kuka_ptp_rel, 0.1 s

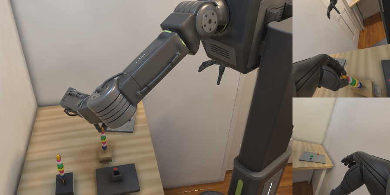R joints -46 14 4 131 61 -38 -32, 279 -142 206, 19 47 -86, 91 25 34, 81, tips 13 -10 103, 18 89 104, 3 90 105, -11 90 102, -24 88 86. L joints -13 64 -13 90 103 -58 -90, 337 382 148, 0 0 -100, -23 97 0, 8, tips 13 -29 105, 20 -50 105, 5 -49 105, -8 -36 47, -18 -35 43. Torso joints 903. Base. Camera -451 785 882, 65 -51 -57, -62 -78 -1

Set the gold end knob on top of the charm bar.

L: PTP_REL {A1 6.61, A2 -0.37, A3 -6.39, A4 -2.30, A5 -1.28, A6 -5.49, A7 -7.55}
L: GRIP(0.0)
L: SET_thumb({thumb_x -1.5, thumb_y -0.1, thumb_z -0.4})
